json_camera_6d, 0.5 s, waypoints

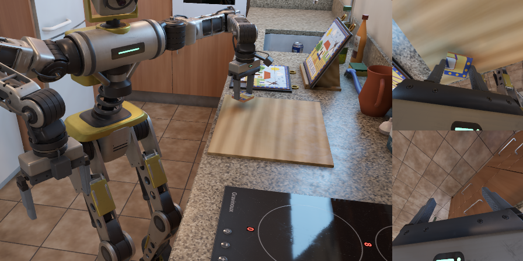R -281 143 817, -1 88 47, 72 -32 62, 110. L 163 -129 1371, 1 87 49, -73 34 -60, 55. Base. Camera 584, 1 -88 -47
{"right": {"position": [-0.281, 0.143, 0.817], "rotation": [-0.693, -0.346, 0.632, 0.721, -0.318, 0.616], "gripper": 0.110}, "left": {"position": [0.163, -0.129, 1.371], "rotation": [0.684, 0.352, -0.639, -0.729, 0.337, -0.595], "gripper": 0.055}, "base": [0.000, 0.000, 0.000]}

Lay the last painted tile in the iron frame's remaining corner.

{"right": {"position": [-0.281, 0.143, 0.817], "rotation": [-0.693, -0.345, 0.633, 0.721, -0.317, 0.617], "gripper": 0.110}, "left": {"position": [0.172, -0.192, 1.509], "rotation": [0.940, 0.176, -0.292, -0.341, 0.482, -0.807], "gripper": 0.049}, "base": [0.000, 0.000, 0.000]}
